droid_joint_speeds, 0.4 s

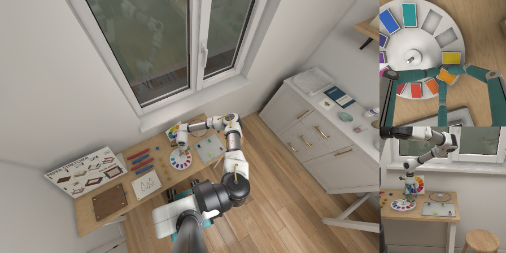R joints 72 33 -112 92 -109 59 -72, 427 -103 780, 0 0 -100, 75 -66 0, 18, tips 0 -13 198, 15 9 198, -15 8 199. Torso joints 490. Base. Camera 38 -28 1996, 44 -15 -89, -33 -94 0

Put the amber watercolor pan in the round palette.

[-0.01, -0.01, 0.00, -0.01, -0.01, -0.01, 0.00, 0.98, 0.000, -0.003, 0.001, 0.000, 0.000, 0.000, 0.000, 0.004, 0.000, 0.000, 0.000, 0.000, 0.000]
